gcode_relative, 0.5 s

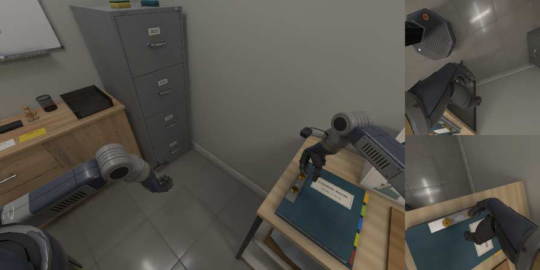R 540 -309 84, -50 -5 -86, 86 9 -50, 44, tips 15 17 124, 24 77 126, 6 77 125, -10 40 66, -22 39 60. L 446 217 102, 83 -34 -43, 43 -9 90, 47, tips 15 -16 124, 21 -78 125, 4 -78 125, -13 -78 122, -28 -80 109. Base. Camera 116 16 596, 73 14 -66, 19 -98 0

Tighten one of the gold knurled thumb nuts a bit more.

T1 G91 G1 X1.4 Y-5.0 Z0.5 A0.5 B-0.3 C13.0 S44.8
T2 G91 G1 X0.0 Y0.0 Z0.0 A0.0 B0.0 C0.0 S46.8
